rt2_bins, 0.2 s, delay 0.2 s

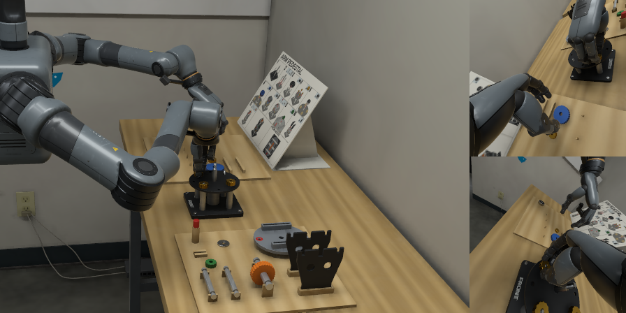R 504 20 954, -1 2 -100, 25 97 2, 14, tips 15 30 123, 25 62 125, 6 60 124, -13 42 56. L 556 205 995, 0 0 -100, -78 63 0, 50, tips 17 -14 123, 27 -80 125, 6 -80 125, -13 -40 66. Base. Camera 171 -1664 1723, 23 89 -39, 97 -22 6

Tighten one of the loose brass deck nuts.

0 128 128 128 127 127 108 255 130 128 128 128 128 128 128 128 128 128 129 128 128 128 128 128 128 128 122 128 128 128 128 128 128 128 128 128 128 128 128 128 128 128
